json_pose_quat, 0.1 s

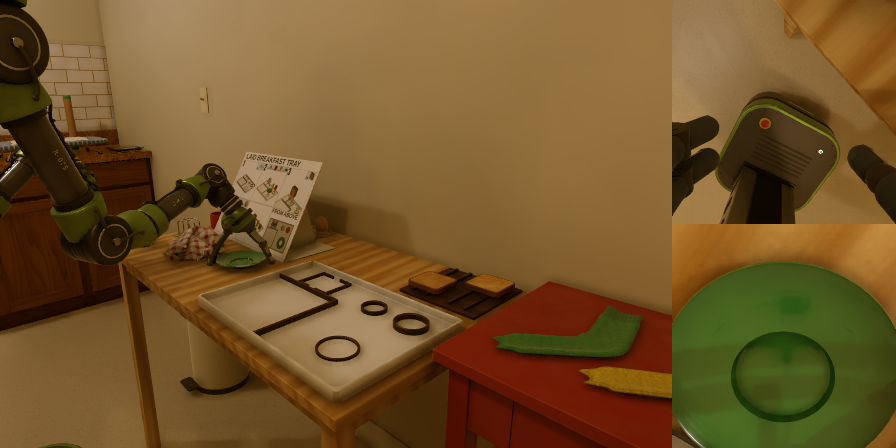R 579 -227 771, 0 0 -100, -50 87 0, 126, tips 0 -84 140, 12 83 141, -12 82 143. L 388 178 870, 0 0 -100, 40 -91 0, 84, tips 0 51 145, 12 -50 147, -12 -50 147. Base. Camera -272 -1095 1201, 81 53 -27, 54 -84 -2
{"right": {"position": [0.579, -0.227, 0.771], "rotation": [0.001, -0.258, 0.966, 0.001], "gripper": 0.126, "thumb": [0.000, -0.084, 0.140], "index": [0.012, 0.083, 0.141], "middle": [-0.012, 0.082, 0.143]}, "left": {"position": [0.388, 0.178, 0.870], "rotation": [0.000, 0.978, 0.207, -0.002], "gripper": 0.084, "thumb": [0.000, 0.051, 0.145], "index": [0.012, -0.050, 0.147], "middle": [-0.012, -0.050, 0.147]}, "base": [0.000, 0.000, 0.000]}

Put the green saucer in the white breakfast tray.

{"right": {"position": [0.579, -0.226, 0.774], "rotation": [0.001, -0.258, 0.966, 0.000], "thumb": [0.000, -0.080, 0.143], "index": [0.012, 0.077, 0.145], "middle": [-0.012, 0.074, 0.147]}}
